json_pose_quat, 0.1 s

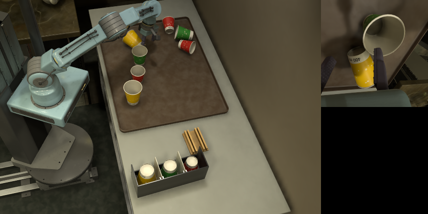R 418 416 956, -9 -27 -96, -42 -86 29, 70. Base. Camera 831 -904 2335, -12 56 -82, 96 29 5
{"arm": {"position": [0.418, 0.416, 0.956], "rotation": [0.145, 0.965, -0.218, -0.015], "gripper": 0.070}, "base": [0.000, 0.000, 0.000]}

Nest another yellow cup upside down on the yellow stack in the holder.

{"arm": {"position": [0.398, 0.449, 0.953], "rotation": [0.137, 0.967, -0.212, -0.027]}}
